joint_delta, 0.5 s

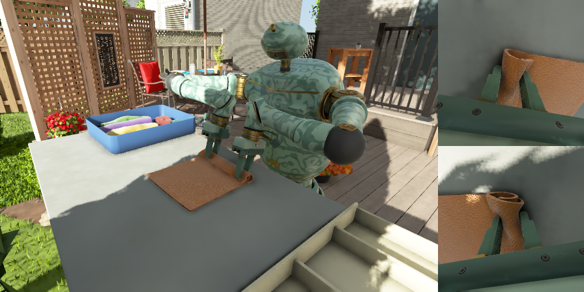R joints 115 30 -97 133 -138 106 152, 445 -88 820, 28 -1 -96, -95 -15 -28, 28. L joints 105 32 -88 132 112 -118 52, 453 95 819, 28 1 -96, 96 6 28, 29. Torso joints 150. Base. Camera 975 620 1232, -58 -72 -39, -78 62 1

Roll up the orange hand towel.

R512498484500491487511489 L494503499503476498500488 T501 B500500500
